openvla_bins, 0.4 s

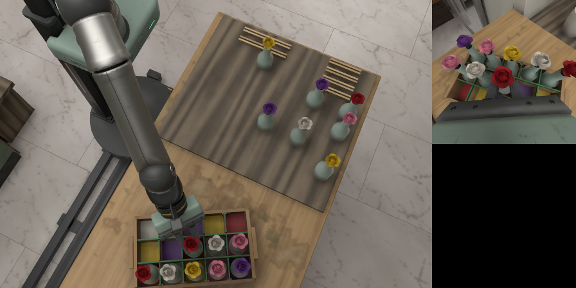R -57 244 953, 30 81 51, -89 42 -15, 21. Base. Camera 1946, 0 -33 -94

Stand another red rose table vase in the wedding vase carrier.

128 132 139 128 128 128 1 128 128 128
